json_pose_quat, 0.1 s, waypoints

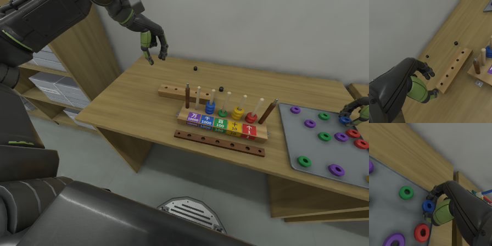R 601 -499 824, 1 -2 -100, 100 -8 1, 29, tips 15 24 124, 24 69 125, 6 68 125, -10 40 64, -21 39 58. L 516 251 1001, 2 -1 -100, -91 42 -3, 32, tips 15 -23 124, 24 -70 125, 6 -71 126, -10 -40 66, -21 -40 59. Base. Camera 95 21 1223, 60 18 -78, 29 -96 0
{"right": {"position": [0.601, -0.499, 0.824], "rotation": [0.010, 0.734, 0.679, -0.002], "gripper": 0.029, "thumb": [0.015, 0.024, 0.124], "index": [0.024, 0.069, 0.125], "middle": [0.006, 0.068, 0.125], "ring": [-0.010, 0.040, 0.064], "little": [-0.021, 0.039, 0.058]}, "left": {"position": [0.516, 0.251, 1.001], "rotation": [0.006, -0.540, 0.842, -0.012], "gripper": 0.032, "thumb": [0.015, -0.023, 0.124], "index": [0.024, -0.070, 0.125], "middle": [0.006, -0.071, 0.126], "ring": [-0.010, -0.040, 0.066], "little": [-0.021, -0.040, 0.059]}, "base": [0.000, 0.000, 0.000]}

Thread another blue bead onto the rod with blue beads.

{"right": {"position": [0.598, -0.483, 0.872], "rotation": [0.010, 0.731, 0.683, 0.000], "gripper": 0.014, "thumb": [0.016, 0.033, 0.122], "index": [0.023, 0.066, 0.124], "middle": [0.006, 0.063, 0.123], "ring": [-0.010, 0.040, 0.060], "little": [-0.020, 0.039, 0.056]}, "left": {"position": [0.516, 0.252, 1.001], "rotation": [0.006, -0.535, 0.845, -0.016], "index": [0.024, -0.071, 0.125]}}
